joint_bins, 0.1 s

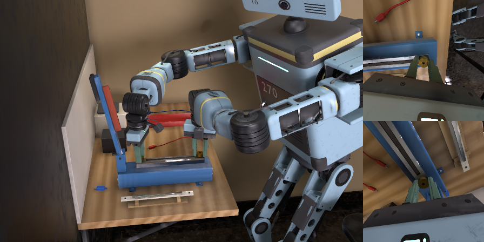R joints 97 20 -91 68 -97 82 -98, 576 -127 100, -1 1 -100, 55 83 0, 24. L joints 94 3 -94 96 -104 87 -29, 366 -70 101, 0 0 -100, -83 56 0, 25. Torso joints 473. Base. Camera 875 1023 811, -33 -84 -44, -93 38 -1

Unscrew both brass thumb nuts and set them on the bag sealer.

129 128 127 128 129 128 86 0 125 128 131 128 125 131 170 0 128 128 128 128
